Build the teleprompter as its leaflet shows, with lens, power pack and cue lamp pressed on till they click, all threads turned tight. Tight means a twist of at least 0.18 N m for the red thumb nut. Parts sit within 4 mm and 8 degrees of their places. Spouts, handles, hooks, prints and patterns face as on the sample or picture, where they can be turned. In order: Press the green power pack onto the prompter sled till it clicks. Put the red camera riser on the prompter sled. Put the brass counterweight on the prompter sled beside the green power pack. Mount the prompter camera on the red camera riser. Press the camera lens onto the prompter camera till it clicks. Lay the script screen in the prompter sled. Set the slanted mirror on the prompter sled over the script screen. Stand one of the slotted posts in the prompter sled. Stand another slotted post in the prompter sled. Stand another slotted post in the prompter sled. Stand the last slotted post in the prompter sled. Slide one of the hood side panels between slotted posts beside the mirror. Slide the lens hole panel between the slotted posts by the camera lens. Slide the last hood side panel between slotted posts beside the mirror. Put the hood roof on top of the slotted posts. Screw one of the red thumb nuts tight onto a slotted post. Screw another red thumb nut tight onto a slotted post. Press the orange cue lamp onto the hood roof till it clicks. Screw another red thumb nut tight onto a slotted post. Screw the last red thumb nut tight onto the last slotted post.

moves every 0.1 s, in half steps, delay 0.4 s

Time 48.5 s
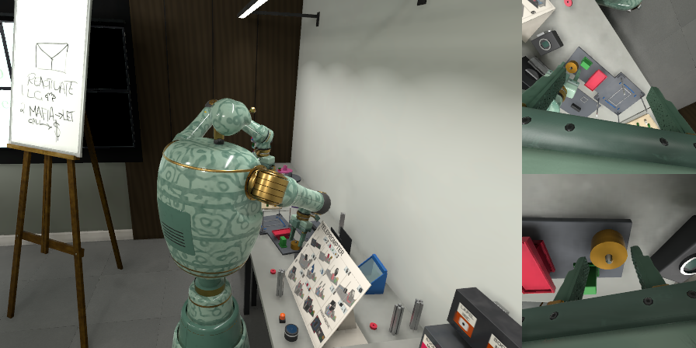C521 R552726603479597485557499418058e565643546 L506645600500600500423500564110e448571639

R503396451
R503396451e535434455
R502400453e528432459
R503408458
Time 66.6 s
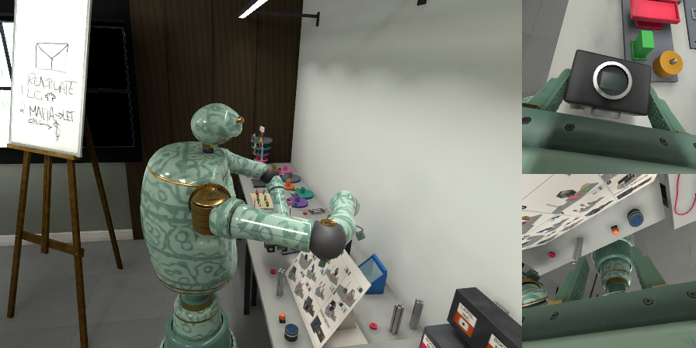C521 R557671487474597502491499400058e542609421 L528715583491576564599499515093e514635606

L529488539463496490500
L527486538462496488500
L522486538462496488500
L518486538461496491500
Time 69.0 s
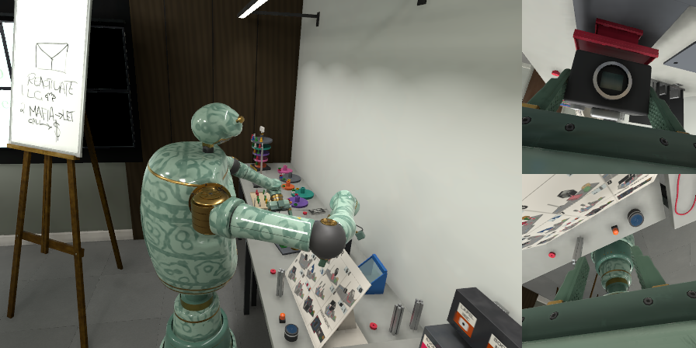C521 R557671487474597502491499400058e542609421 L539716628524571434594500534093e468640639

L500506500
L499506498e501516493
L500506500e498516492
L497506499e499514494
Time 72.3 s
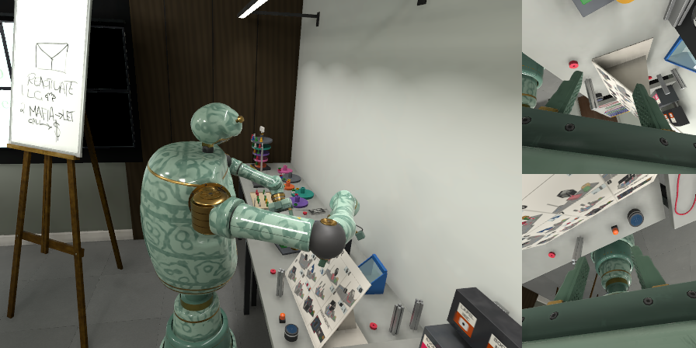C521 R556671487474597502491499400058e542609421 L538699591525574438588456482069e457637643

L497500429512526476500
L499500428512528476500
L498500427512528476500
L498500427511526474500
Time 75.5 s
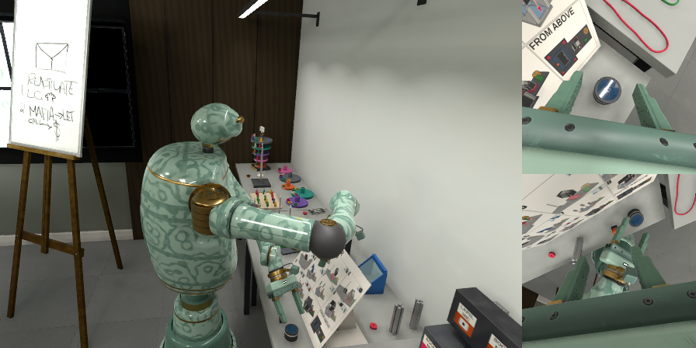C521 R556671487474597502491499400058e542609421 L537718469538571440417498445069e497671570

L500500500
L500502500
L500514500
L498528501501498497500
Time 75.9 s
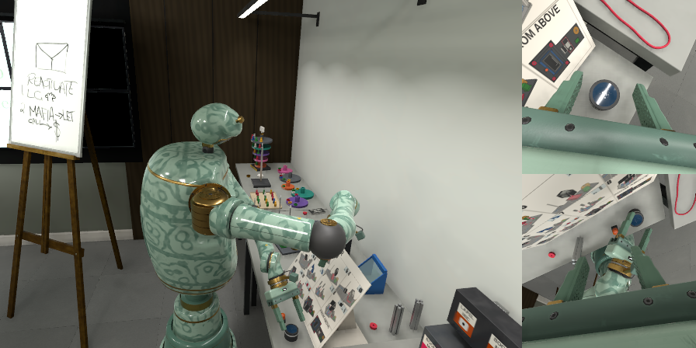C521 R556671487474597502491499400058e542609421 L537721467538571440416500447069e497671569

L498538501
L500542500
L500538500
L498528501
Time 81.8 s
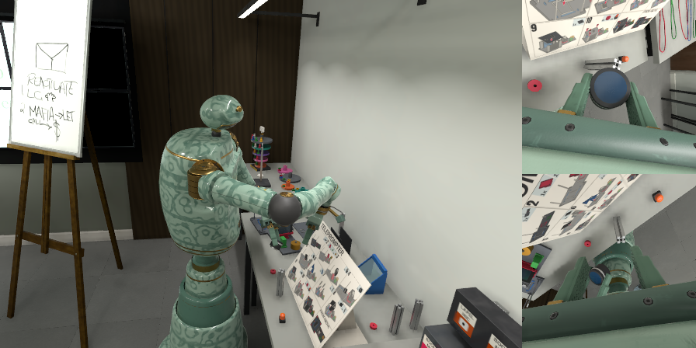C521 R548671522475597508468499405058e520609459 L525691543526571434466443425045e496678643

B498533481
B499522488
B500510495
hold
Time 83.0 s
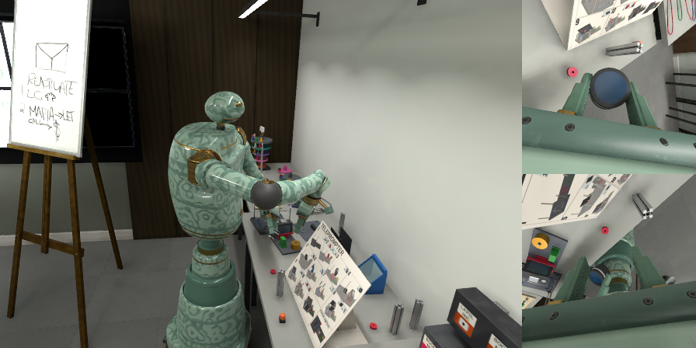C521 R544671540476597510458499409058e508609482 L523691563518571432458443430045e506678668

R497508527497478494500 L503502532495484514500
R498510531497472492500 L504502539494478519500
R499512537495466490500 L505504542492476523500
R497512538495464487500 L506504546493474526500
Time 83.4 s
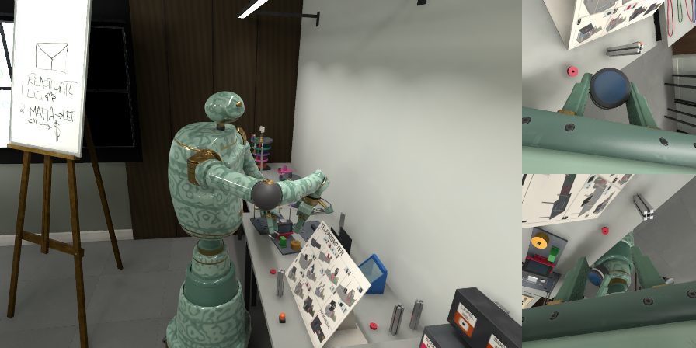C521 R544671541477597510460500408055e508609482 L523692564518571432461442429045e506678668

R497512541497464489500 L506504549494472524500
R497512541497464489500 L505504548494472524500
R497514541495464490500 L503506547493472526500e465494541
R497514541495464490500 L505506548491474524500e464492543
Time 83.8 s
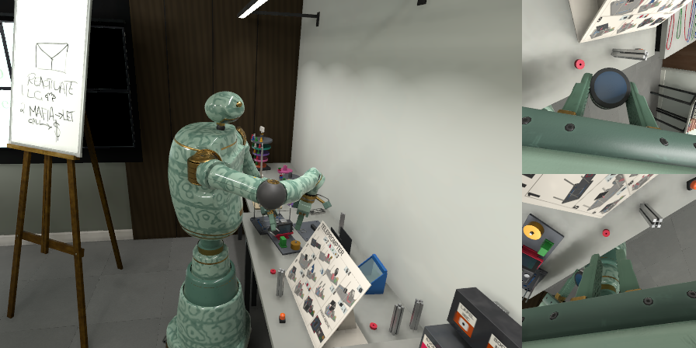C521 R544674548483598501484498401021e513611488 L524692573519570431485433428045e500677679

R497512541497464489500 L505504548491474524500
R497512541497464489500 L505504548493472526500
R500512541497464489500 L505504548494472524500
R499512543497464489500 L505504548494472524500
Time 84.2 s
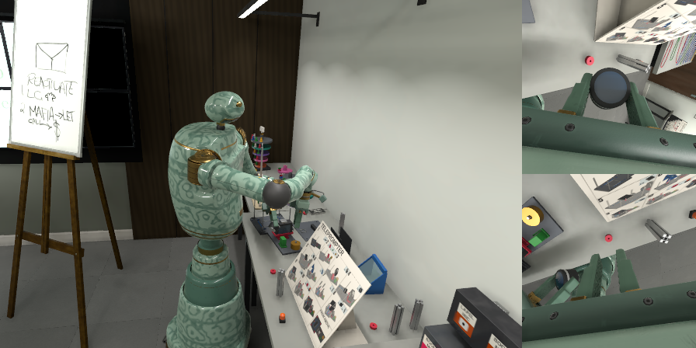C521 R543677557490599495511496401021e518614496 L525694584520570431512428431045e493676688

R499512543497464489500 L506504546492474523500
R497512541495464487500 L506504546491474524500
R499512543495464487500 L505506548493472526500
R499512543495464490500 L506506549494472524500
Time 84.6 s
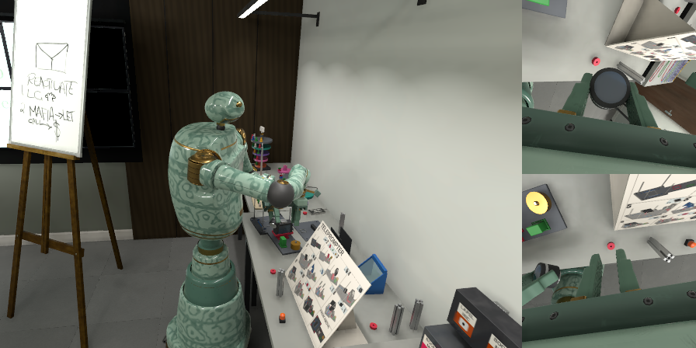C521 R543679565499600491533492406021e520616501 L526694593521570431535429439045e489673695

R499512543495464490500 L505504548492474523500e473472535
R499512543497464489500 L505504548491474524500
R498512544497464489500 L505504548493472526500
R498512544497464489500 L505504548493472526500
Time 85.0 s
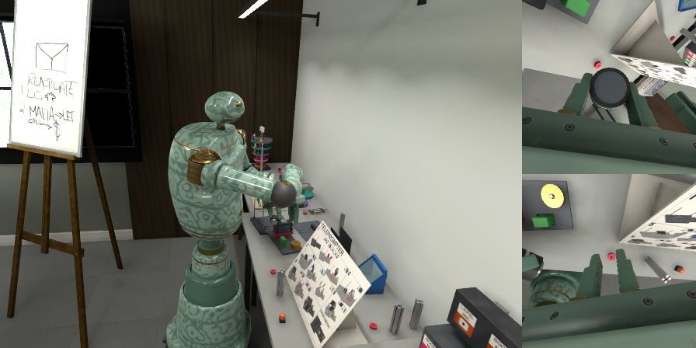C521 R543682574510599489556485418021e523619509 L527696603522569431559435452045e484668704

R499512543497464489500 L505504548492474523500
R499512543497464489500 L505506548492474523500
R498512544497464489500 L506506546493472526500
R498512544497464489500 L508504548493472526500e484462526
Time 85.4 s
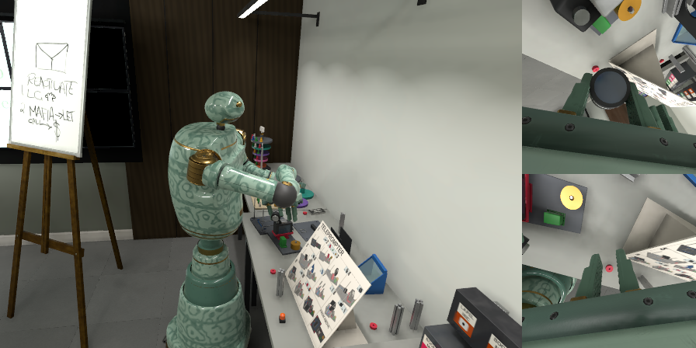C521 R543685583520597490574478437021e525623516 L529696613523569432578445470045e479661712

R499512545497464489500 L505504548493474526500
R498512547497464489500 L505504548493474526500
R496512545497464489500 L505506548492472523500
R498510544497464489500 L505506548492472523500
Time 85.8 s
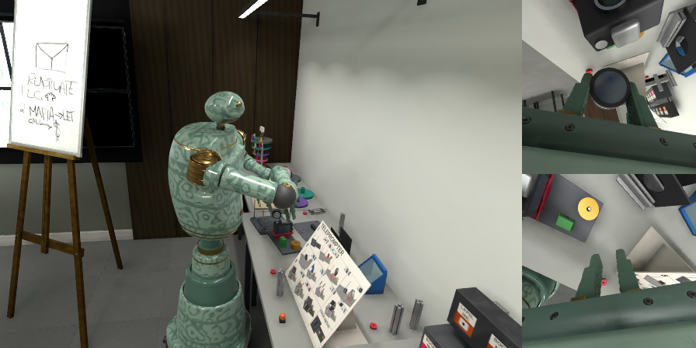C521 R543687592530595494586470459021e525627523 L530698623523570432591460490045e476652719

R498510544497464489500 L505506548493474526500
R498512544495464490500 L505510548493474526500
R496512545495464490500e494522524 L505530545492474523500e493482507
R498512547497464489500 L504554539495476520500e484512496
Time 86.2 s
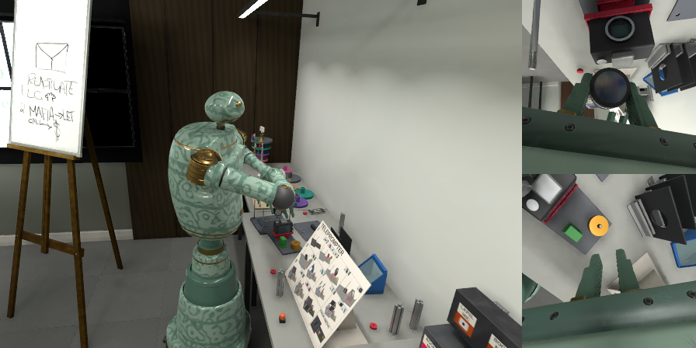C521 R543690603539592501591462487021e525632531 L531699635524570433597479513045e474641725

R495518547497464489500 L504572525496486513500e482542484
R496528543497464489500 L500578511
R497560530498476493500 L499568501
R499590516500488497500 L497550500
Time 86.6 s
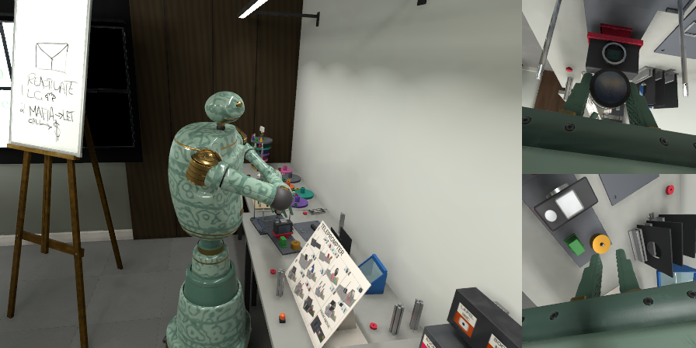C521 R543693612544590508589456509021e524635535 L532704643524570433595495530045e474635728

R499598504501494499500 L499526499
R499588499501498499500
R499570499
R499550499
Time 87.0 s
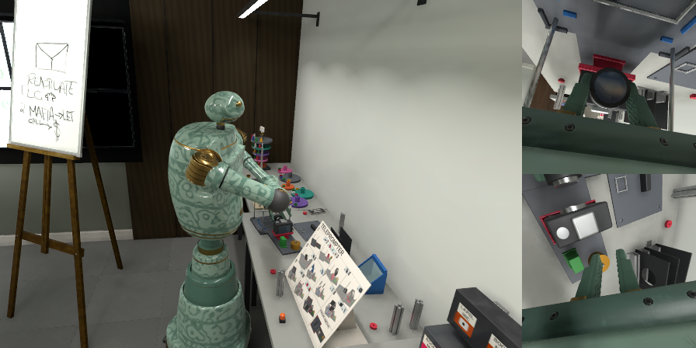C521 R542703619547587515582451528021e522640540 L533719645524570433594500533045e470645723

R499526499
hold
hold
hold
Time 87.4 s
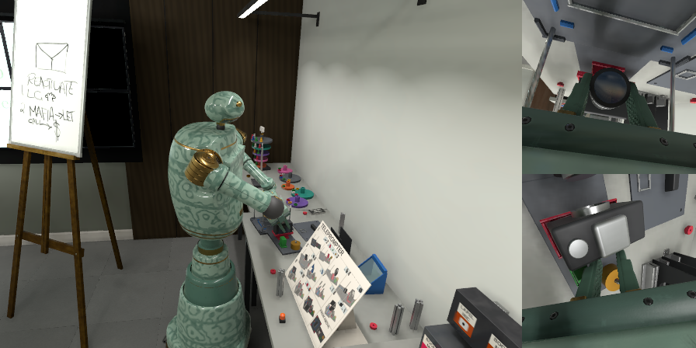C521 R542720620547587516582450530021e517648542 L533721645524571433594499533045e470647722

hold
R499500504 L506500481
R499502510 L513502465
R499502510 L510500468
R497500506 L504498484
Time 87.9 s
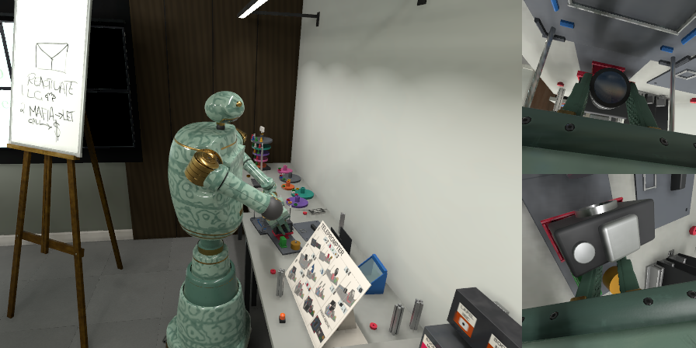C521 R542722620547587516582450530021e516650543 L533721645524571433594499533045e470647722

L501498490
L501500493
L503500494
R499500501 L504500493
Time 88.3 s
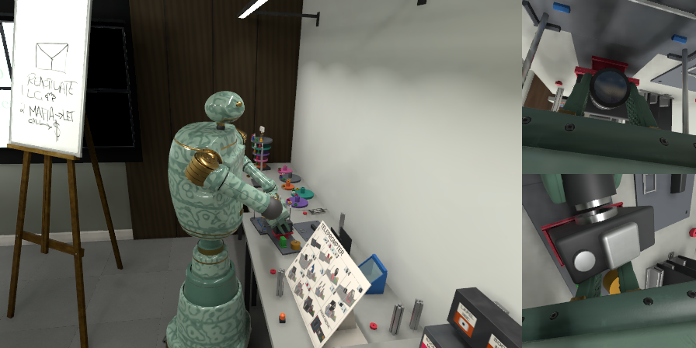C521 R542722621547587516582450529021e516650544 L535721640524571433594499533045e471652719

R499500504 L502500491
R497500506 L504500490
R497500506 L502500491
R496500510500500500500 L502500491
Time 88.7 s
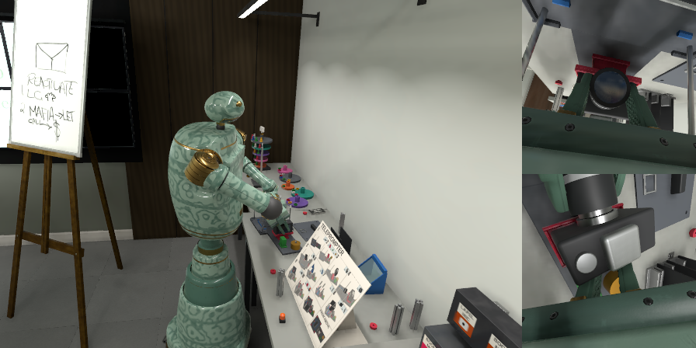C521 R542722621547587516582450529021e516650544 L535721639524571434594499533045e471653719

hold
L501500490
hold
L501500490497498500500
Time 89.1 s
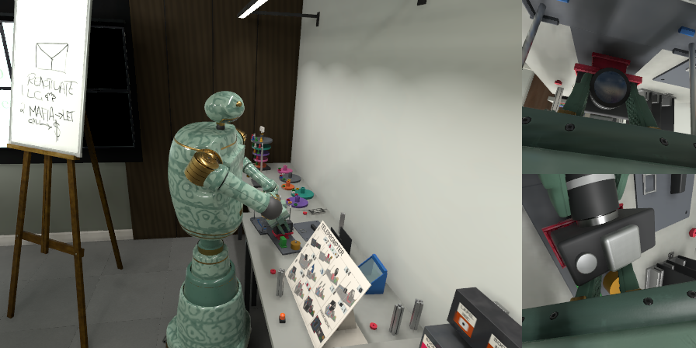C521 R542722621547587516582450529021e516650545 L535721638524571434594499533045e472653718

hold
hold
R493500513 L502500489
R492498514 L504500487
R491498516 L504500484
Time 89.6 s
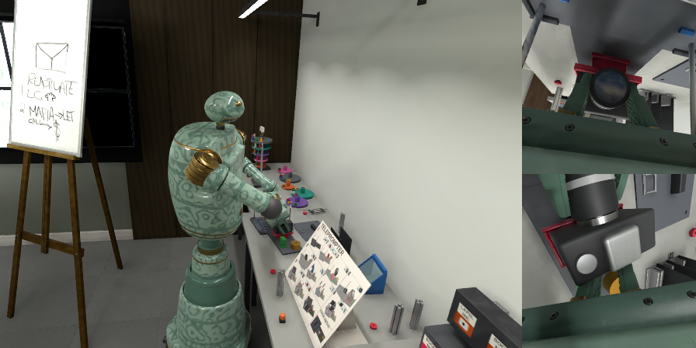C521 R542722621547587516582450529021e516650545 L535721638524571434594499534045e471654718

R491498519 L505500483
L506500481
hold
hold
R490500520 L506500479
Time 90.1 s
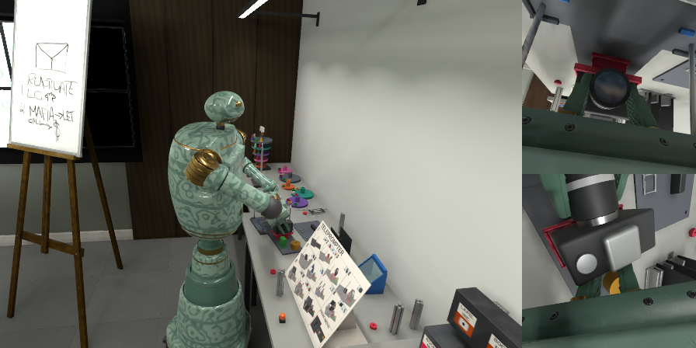C521 R542722622547587515582450529021e516650545 L535721638524571434594499534045e471654718

R488500525 L508500477
R487498526 L507500474
R486498530 L507500474
hold
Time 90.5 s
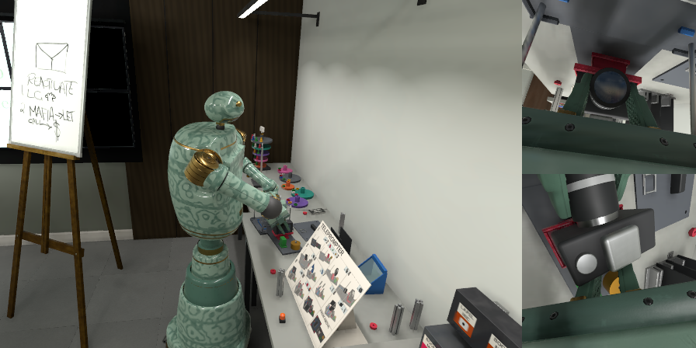C521 R542722622547587515582450530021e516650545 L535721638524571434594499534045e472654718

hold
R491498516 L502500486
R497498503 L499502499499498499511
R501500493 L499502501
R505498486 L497500503
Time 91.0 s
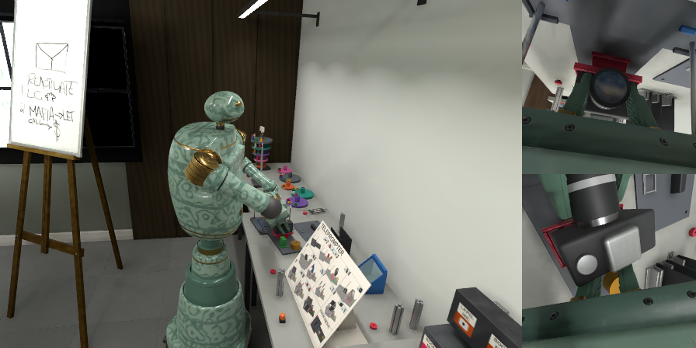C521 R542722622547587515582450530021e516650545 L535721638524571434594499533045e472654718

R502482491 L499480501
R501464496 L499458501e502478515
R501444499 L501432501e507462525
R501430499 L504414504500498503518e515446530
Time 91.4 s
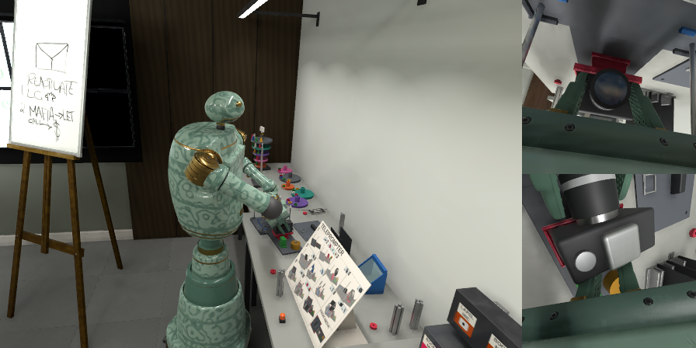C521 R542722621547587516582450529021e516650544 L535721638525570433594499534056e471653718

R500418494e518468487 L518406519502488504500e521430536
R498418487 L530408533503480508500e523422534
R493454461 L541428544503472511500e519430526
R489492435 L550454552503466511500
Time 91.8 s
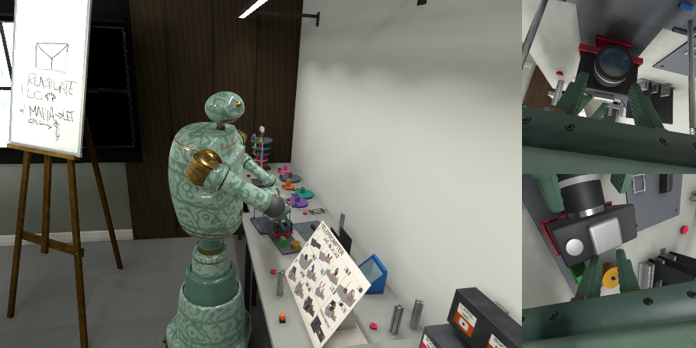C521 R542713620547587516582450529021e518647542 L535710638525570434594499534056e472649721

R487522426 L553480557506464511500
R486532433 L553498560506464511500
R489528449 L553508560506464511500
R494520465 L552510559505464513500
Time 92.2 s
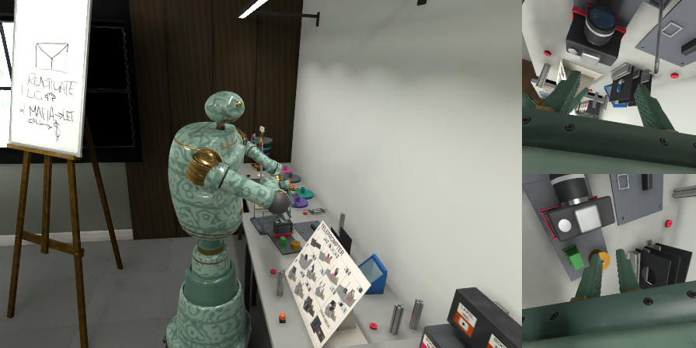C521 R541701615547587516582450529021e522641537 L542694646531574440587504549074e476634728

R496512480 L552514559505464513500
L551520560506464511500
L551526560508464512500
L549534559508464512500
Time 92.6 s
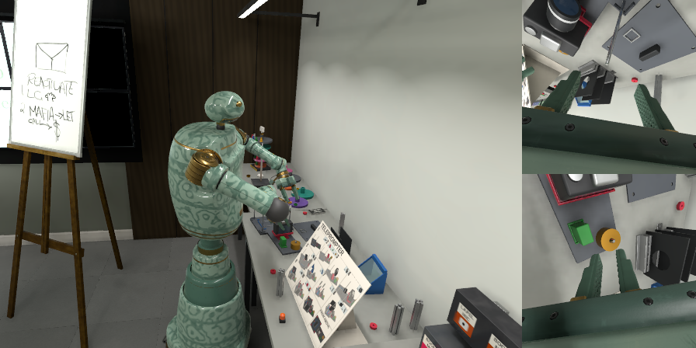C521 R539706602547587516582450529021e520642523 L555694660539579453568509573074e479629729

L549538559506464511500
L549538559506464511500
R500498500 L549538559508464512500
L549538559508464512500
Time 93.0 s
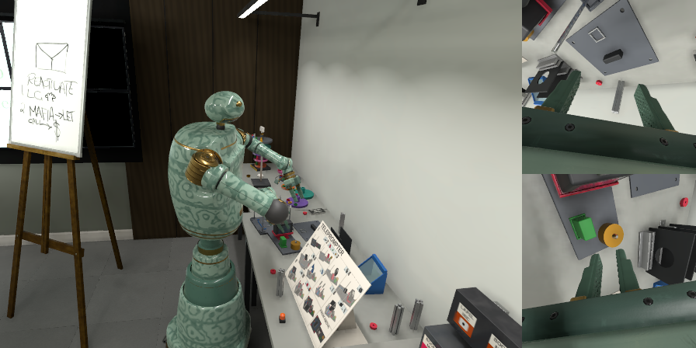C521 R538707601547587516582450529021e519642522 L565698671542584466549511587074e483630728

L546540559506464511500
L546540559506464511500
L546538559506464511500
L548538557508462512500
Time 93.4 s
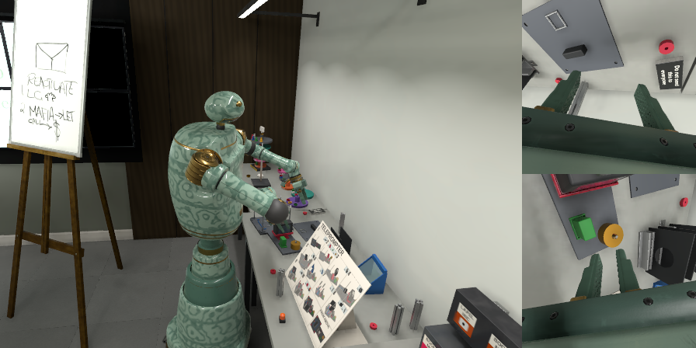C521 R539707601547587516582450529021e520642522 L575706683541589481523510597074e488640724

L546538559508464512500
L545538558506464511500
L542538555506466511500
L536538547505470510500
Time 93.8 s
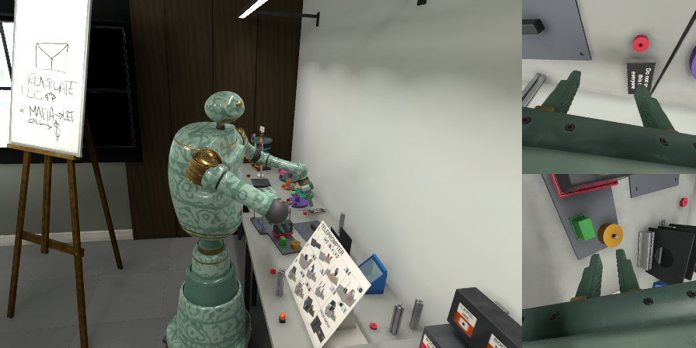C521 R539707601547587516582450529021e520642522 L587716698535594496493507600074e498650715

L526536534505478507500
L515534522504486504500
L506522511
hold
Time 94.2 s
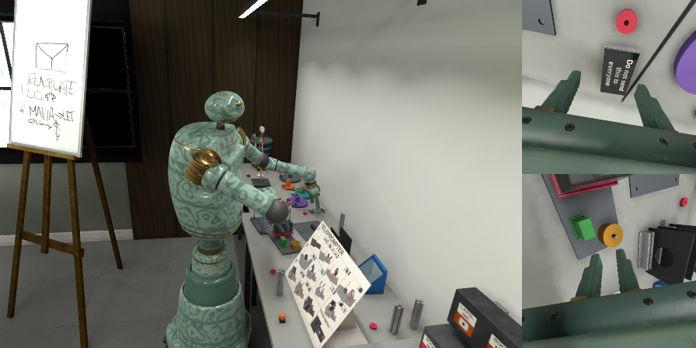C521 R539707601547587516582450529021e520642522 L596724709527596507469502595074e510655704

hold
hold
L500512500
L501524499
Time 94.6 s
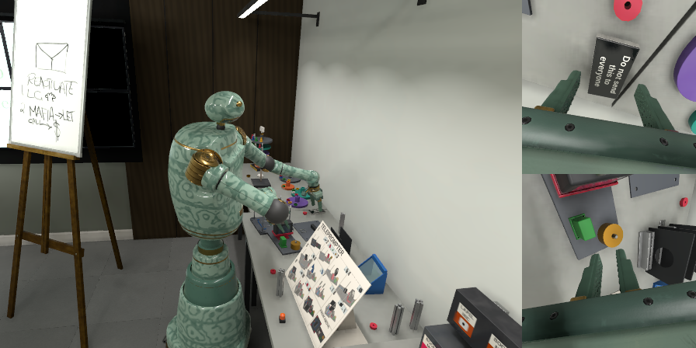C521 R539707601547587516582450529021e520642522 L598729712524597510463500593074e515655699

L503526497
L501520499500502500500
L500510500
hold
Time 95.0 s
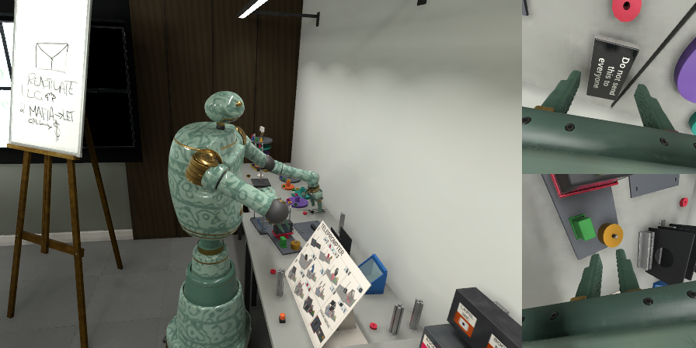C521 R539707601547587516582450529021e520642522 L598730712524596510463500593074e515656698

hold
L499498499500500500484
L499498499500498500460
L499498499500498500460
